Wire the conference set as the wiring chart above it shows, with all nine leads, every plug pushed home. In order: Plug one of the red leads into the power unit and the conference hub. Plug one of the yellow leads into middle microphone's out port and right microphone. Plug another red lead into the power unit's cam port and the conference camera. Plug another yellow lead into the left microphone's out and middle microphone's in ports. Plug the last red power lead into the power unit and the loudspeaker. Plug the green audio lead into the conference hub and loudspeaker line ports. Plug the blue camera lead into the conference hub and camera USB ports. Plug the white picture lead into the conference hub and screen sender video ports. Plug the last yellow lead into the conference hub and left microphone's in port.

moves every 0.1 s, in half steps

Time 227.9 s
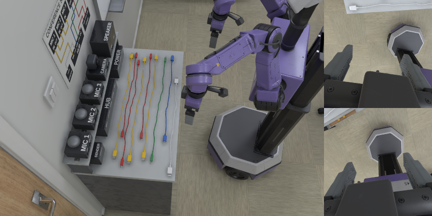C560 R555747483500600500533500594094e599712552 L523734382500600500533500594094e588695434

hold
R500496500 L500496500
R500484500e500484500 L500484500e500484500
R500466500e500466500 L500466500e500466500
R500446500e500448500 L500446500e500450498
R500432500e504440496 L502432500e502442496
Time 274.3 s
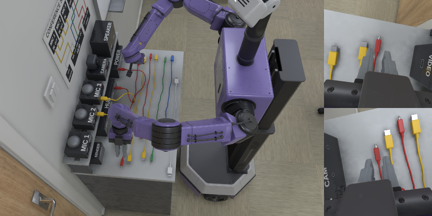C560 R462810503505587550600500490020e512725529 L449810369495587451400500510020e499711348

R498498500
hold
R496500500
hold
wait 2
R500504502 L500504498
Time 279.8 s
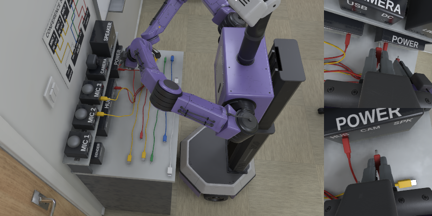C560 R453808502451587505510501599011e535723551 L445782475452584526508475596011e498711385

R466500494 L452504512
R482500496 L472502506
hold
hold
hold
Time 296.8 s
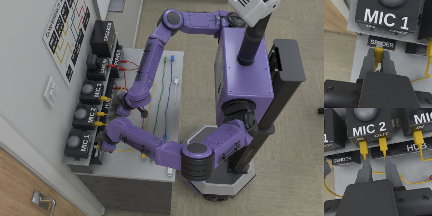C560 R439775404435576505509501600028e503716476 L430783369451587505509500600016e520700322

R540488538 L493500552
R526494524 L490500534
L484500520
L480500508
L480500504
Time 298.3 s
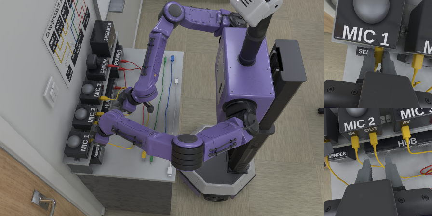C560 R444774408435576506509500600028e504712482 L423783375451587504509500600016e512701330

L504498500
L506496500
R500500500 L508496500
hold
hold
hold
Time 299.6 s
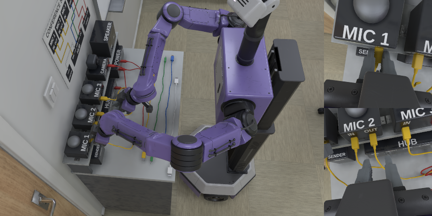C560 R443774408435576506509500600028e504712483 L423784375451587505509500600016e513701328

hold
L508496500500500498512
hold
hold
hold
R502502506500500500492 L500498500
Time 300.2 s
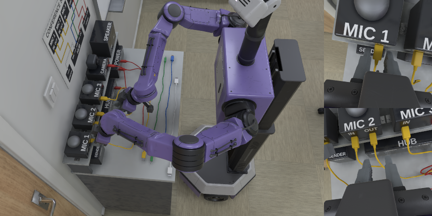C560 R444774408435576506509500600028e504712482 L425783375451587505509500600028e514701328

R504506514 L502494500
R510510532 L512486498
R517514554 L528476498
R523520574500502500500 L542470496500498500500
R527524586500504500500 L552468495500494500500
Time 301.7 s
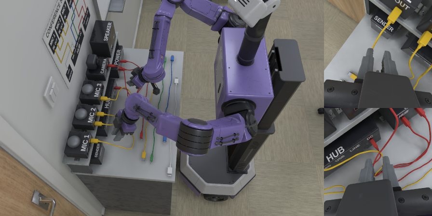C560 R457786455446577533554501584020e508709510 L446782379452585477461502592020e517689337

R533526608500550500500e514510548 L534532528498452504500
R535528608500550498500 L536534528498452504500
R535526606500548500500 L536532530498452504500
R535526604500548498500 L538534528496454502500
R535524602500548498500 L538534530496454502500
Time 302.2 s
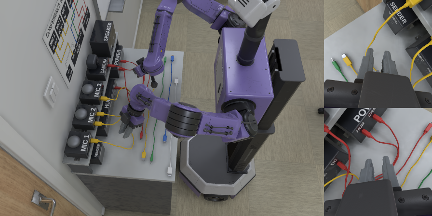C560 R464792476460577549578501562020e511711520 L453788385460583461433503574020e510690351

R535526600500548498500 L538534532496452502500
R535526598500548498500 L538534536496452504500
R535526592500548500500 L538534542496452504500
R535526588500548498500 L540534544496452504500
R535526584498546498500e524524544 L540532548498454504500
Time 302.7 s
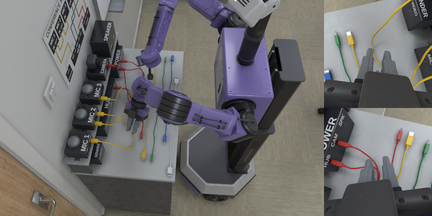C560 R471797496479578559594501533020e515713529 L461795392474581447412503547020e504695365

R535526582498546498500e526524544 L540534548498452504500
R535528580498546500500e526526542 L540536548498454504500
R531534570500544500500e518528532 L536542544496456504500
R525546554500540498500 L532550536498460504500
R518550534500532498500 L522554526498470502500
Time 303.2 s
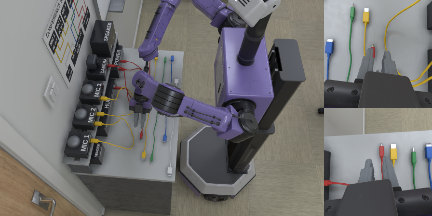C560 R477802510496579561600501505020e520718537 L468802401488579440402501520020e500704377

R510548516 L512550516500480502500
R504534506500510500500 L504536506500490500500
L502520502
hold
R500502498
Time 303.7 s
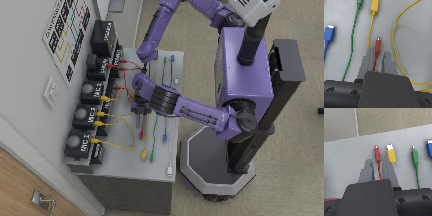C560 R478810514504579561600500493020e519723537 L470810403495579439400500508020e497710380

hold
hold
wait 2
R498500500
hold
hold
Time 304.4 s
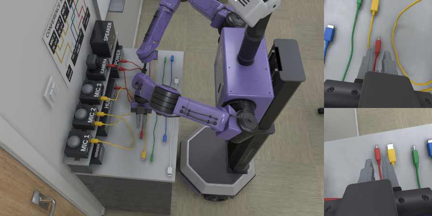C560 R478810513504579561600500493020e518723537 L470810404495579439400500508020e497710380

hold
hold
R500504504 L500504496
R500508508 L498510492
R500516514 L496518486500498500500
R500522520500502500500 L494524480
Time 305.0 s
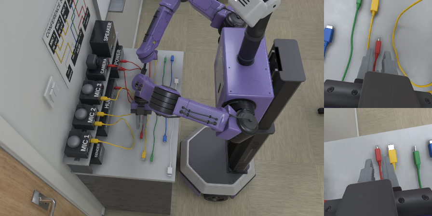C560 R478811514504579561600500493020e519723537 L470811403495579439400500508020e497711380

R500532526 L494532474
R500536530 L494536472
R502532526 L496532474
R502524518 L498524482
R502514510 L500514490
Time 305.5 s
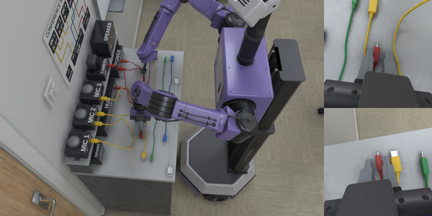C560 R478817519505579561600500492020e519727539 L469817398496579439400500507020e496715377

hold
hold
hold
R500504502502500500480 L500502496500500500480
hold
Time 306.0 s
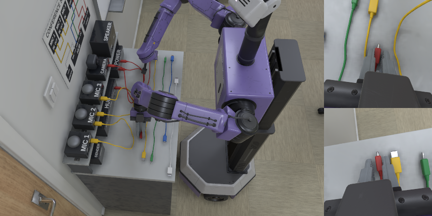C560 R478818520505579561600500492011e520727539 L469818397495579439400500507011e495715377

hold
R498504502500500500500
hold
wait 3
R498496500 L498494502
R498484498 L498484504
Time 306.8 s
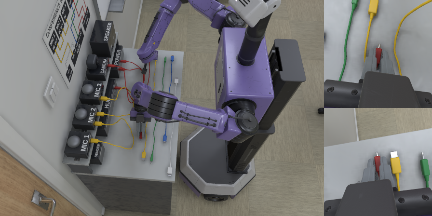C560 R478818520505579562600500492011e519727539 L469818397495579439400500507011e495715377

R498466496500498500500 L500466514500502502500
R500450494498494502500 L502448524504504504500
R504444496496486504500 L506440542510512508500
R504446504494478506500 L503438556516520512500
R502450510494470508500 L505440570520528516500
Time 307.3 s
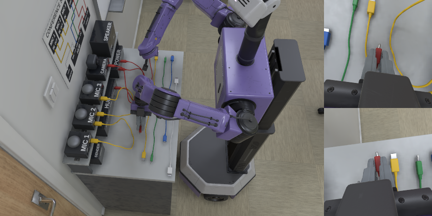C560 R478809519499580560600502499011e523721542 L469809403489581443401496512011e498708376

R502454512492464508500e564484547 L503442580524532520500
R502454512492462510500 L505442584526534522500
R502454512492460510500 L505442586528534522500
R502454510492460510500 L505442588528536522500
R502454508492460510500 L501446590528536522500
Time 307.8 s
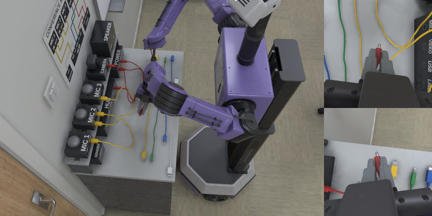C560 R478800522479583552597509524011e538719552 L470797419466586463408478532011e502699374

R502458508492462510500 L495456596528536524500
R500462506492462510500 L491468600528534524500
R494476506492462510500 L485478606528536522500
R488492504492460510500 L483484610530536522500
R480510504492460510500 L481486612530536522500
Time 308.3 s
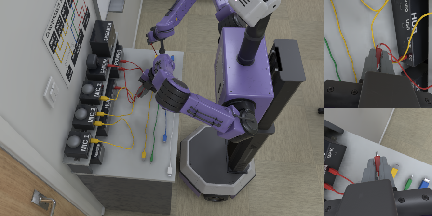C560 R478793523463583541587516546011e555724560 L468790437448584487422458546011e504697376

R474524502492460510500 L481486614530536522500
R470534496490460510500 L481486618528536524500
R470538490490460512500 L483488622528536524500
R468538486490460512500 L483486628530536524500
R470538482490460512500 L485486632530536522500
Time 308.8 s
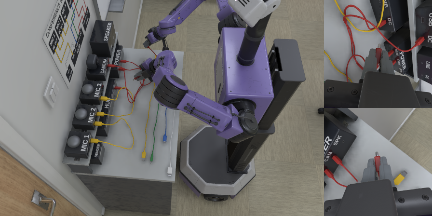C560 R472799522447582521568526569011e564733562 L464787463434573520445436553011e502701382

R468536480490460510500 L487484634530536522500
R470536480490460510500 L487484632528536524500
R468534486490460510500 L487484628528536524500
R468528490490460510500 L487484622530536524500
R466520496490460510500 L487484614530536524500
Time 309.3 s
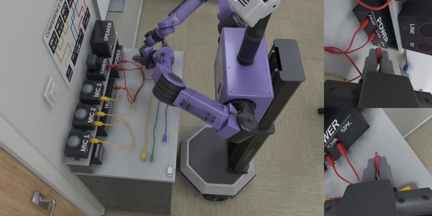C560 R466806519438579500544535583011e566735562 L461784490433555549469419550011e501710391

R464514502490460510500 L487484608530538524500
R462508504490460510500 L481484600530538524500
R462504502490462510500 L473486592528536522500
R460502496492466510500 L457492574526532520500
R458502492492472510500 L441500557522526518500
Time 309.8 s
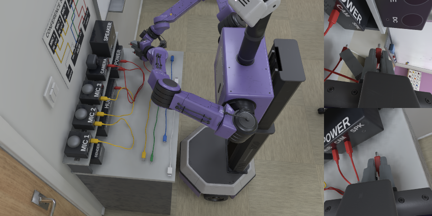C560 R459808519437574477518543588011e564734562 L457781510441534573494407537011e498725395

R456502484496480506500 L430506543516518514500
R456502478496488504500 L428510535510512508500
R462502480 L442508525
R470500484 L458506516
R482500492 L476502508
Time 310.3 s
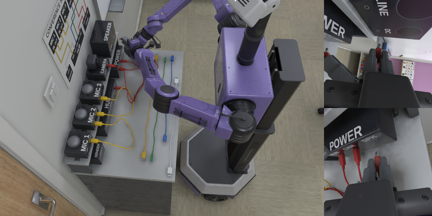C560 R450809515437571469509546588011e553728560 L445782518446525581502405531011e499739398

hold
R498500498
hold
hold
hold
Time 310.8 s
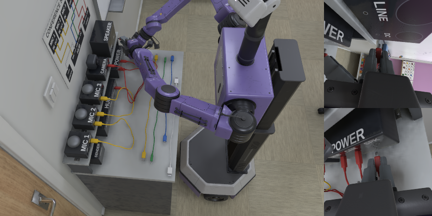C560 R449809514437571469508546588011e551728559 L443782518446525581502405531011e499739399

R496496508 L490506500
R492492514 L482510500
R486492516502498500500 L478512500500502500500
R484496510 L480508500
R484498506 L482502500
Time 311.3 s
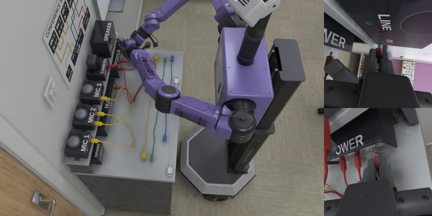C560 R447808517437571469508545589011e551728559 L440784518447525581503405531011e500742400

R484500502500500500500 L484500500
R486500502 L484500500
R486502500 L486500502
R480506500 L478504506
R472508500 L472506510
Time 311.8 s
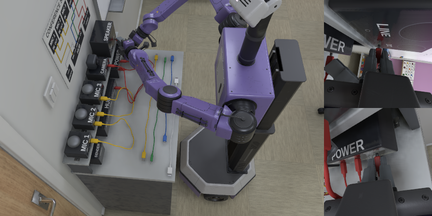C560 R445808517437572469508545589011e548727558 L438783518447525581503405531011e501744402

R468510500 L468506510
R466512500 L466508512
hold
R474510502 L472506508
R490504502 L482502504
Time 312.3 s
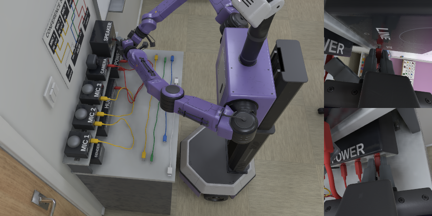C560 R444808517437572469508545589011e545727557 L437784519448525582503405531011e503746404

R498500502 L490498498
R504498502 L496498496
R506496500 L498496494
hold
hold
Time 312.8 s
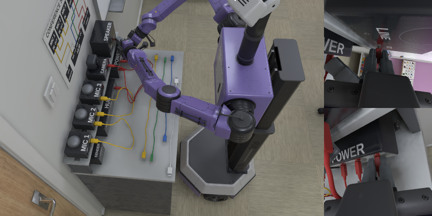C560 R444808517437571469508545589011e547727558 L437784519448525582503405531011e501744402

hold
R504496500 L496496494
hold
hold
hold
R506496500500500500512
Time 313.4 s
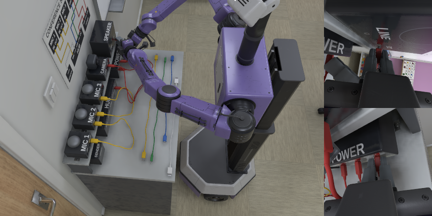C560 R444808517437571469508545589011e547727558 L437784519448525582503405531011e501744402

hold
hold
R502498498 L498496494
L496498496500504500500
L496498498500514496500
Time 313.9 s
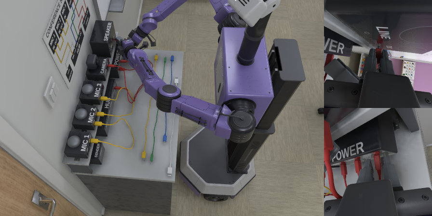C560 R444808517437571469508546589023e548727558 L437784519448525581503405531011e501744402

L492500500498516494500
L482500504
L476502506500504498500
L470504508
L470504508
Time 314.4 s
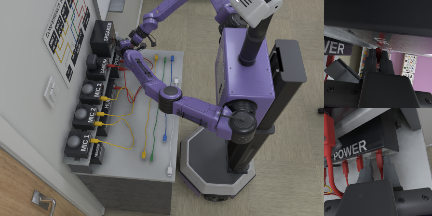C560 R445807516437571469508545589023e548727558 L436784518456527585502405531011e503747403

hold
L484502506
R494506506 L492500504
R494506504 L498500500
L502500500
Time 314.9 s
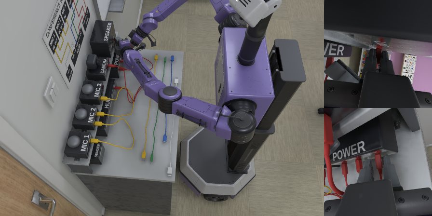C560 R445807517437571469508545589023e548727558 L436784519455527585502405531011e502746402

L504500500
hold
hold
hold
hold
hold
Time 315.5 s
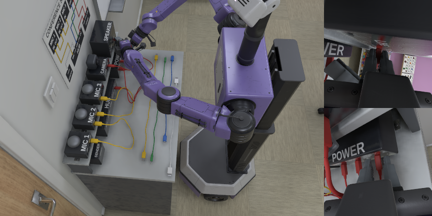C560 R444808517437571469508545589023e548727558 L436784519455527585502405531011e501746402

hold
L504500498
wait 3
R502498500 L504500498498500500512
hold
hold
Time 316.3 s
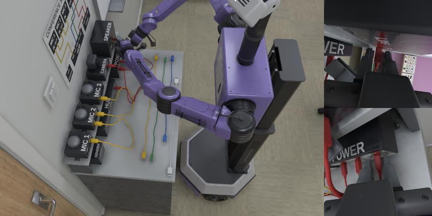C560 R444808517437571469508545589023e548727558 L437784518455527585502405531023e501745401

hold
hold
R502496500 L502498496
R508492502 L508496490
R520484506 L520492478
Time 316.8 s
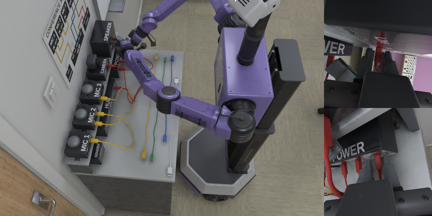C560 R445807517437571469508545589023e549727558 L437784518455527585502405532023e501744401

R530476510 L536488466
R540476512500502500500 L558488453500500498500
R544476514500506498500 L573490441496496496500
R546484512502514496500 L573498425490490492500
R544488510504524492500 L563506411484480486500
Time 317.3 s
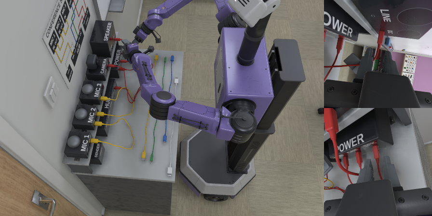C560 R451803520437572470509545589023e560731561 L446782510454528584501405532023e495733388

R542492506506532490500 L547516396478474482500
R540492502506536488500 L533522386474468480500
R540492498506538488500 L523526378472466478500
R538494494506540488500 L521526376470466478500
R538496492506540488500 L521526374470464476500
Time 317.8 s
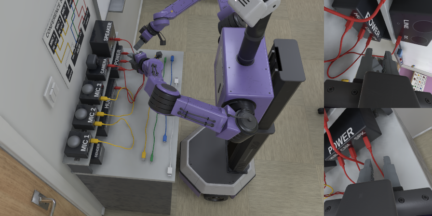C560 R460802521438577487532541586023e567735562 L455785489444546569482412544023e498711382

R538498488506540488496 L523524374470464476496
R540500486506540488500 L525524372470464476500
R540500486506540488500 L525524372470466476500
R540502486506540486500 L525524370470466478500
R540502484506540486500 L527524370472466478500
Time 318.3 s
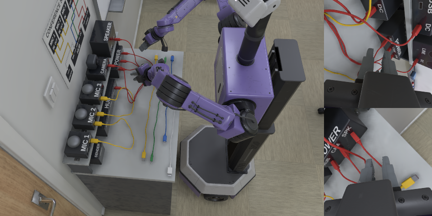C560 R468801518444582509560533573019e563731562 L460790462440568542455428553019e505695379

R540502484506540486500 L529522372472464478500
R542502484506540486500 L529522372472464476500
R542502484506540486500 L529520372470464476500
R544502484506540486500 L529520370470466476500
R542500482506540486500 L531520370470466476500
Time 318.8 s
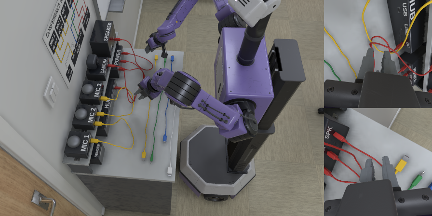C560 R477802515457586526581524554019e552723559 L466794436445583514433447552019e511686374

R542500482506540488500 L531520370472466476500
R542500482506540488500 L533518372472464476500
R544502482506540486500 L533518372472464476500
R544500482506540486500e450482472 L533518372470464476500
R544500482506538486500 L533518372470466476500
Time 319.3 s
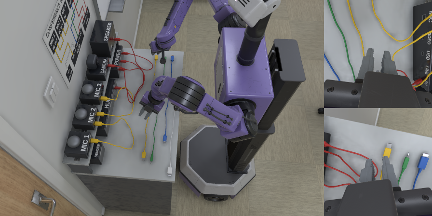C560 R486802512474588540594514530019e541716553 L473798410460590486415468541019e513684368

R544500482506538486500 L533516372470466476500
R544500482506540486500 L535514374472466476500
R544502480506540486500 L535516376472466478500
R542506482506540488500 L533520382472466478500
R536520488506536488500 L527532398474468480500
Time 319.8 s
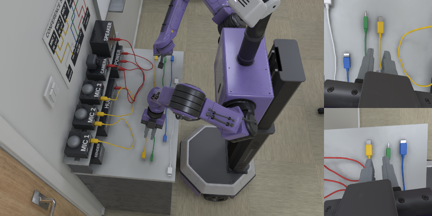C560 R494802508494588548600505504019e533715547 L480801385480590462403489524019e514684362

R528534494504530490500 L521542420478474482500
R518542500502520492500 L511546448484482488500
R510540504 L506540472490490492500
R506526504500506498500 L502526488
R502514502
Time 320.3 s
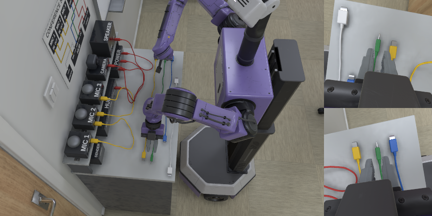C560 R498809508506587550599500489019e528718545 L483809374494587451401500512019e508690363

hold
hold
R500500500
hold
R500502502 L500502500
R500506504 L500506496e498502508
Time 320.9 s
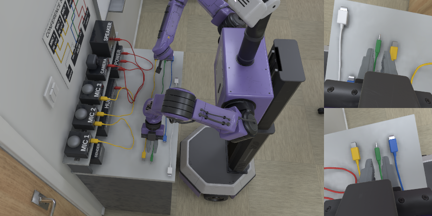C560 R498810508506587550599500488019e528718545 L483810374494587450401500512019e508690363

R500514508 L498514492
R502522514 L496522486500498500500
R502530518 L496532482
R504538522 L496540478
R502538522 L498540478
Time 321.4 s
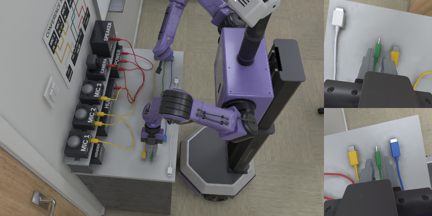C560 R498815511506587550599500488019e528720545 L482815371495587450401500511019e506693364

R502532518 L498532482
R502520512 L498520488
hold
hold
hold
